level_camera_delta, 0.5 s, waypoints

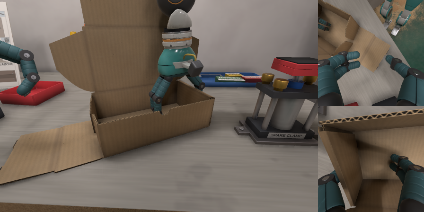R 50 177 343, 8 100 4, -91 9 -40, 90, tips 0 -55 145, 12 53 147, -12 53 147. L -234 101 207, 43 90 -5, -59 24 -78, 56, tips 0 43 142, 12 -31 132, -12 -31 131. Base. Head -22 27. Camera 201, 0 45 89, 100 0 0

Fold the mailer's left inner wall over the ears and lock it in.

R500511499501501496508t500500500i500520497m500495501 L490503497520527515493t500492492i500501498m500501500 B500500500
